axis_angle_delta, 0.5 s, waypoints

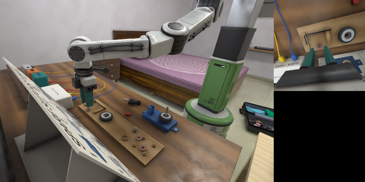R 953 -69 53, 0 0 -100, -16 99 0, 33. Camera 1093 461 370, -54 -72 -44, -82 57 7

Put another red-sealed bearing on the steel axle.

position: 0.0 0.2 -2.7; rotation: 0.19 -0.14 0.97 1.6
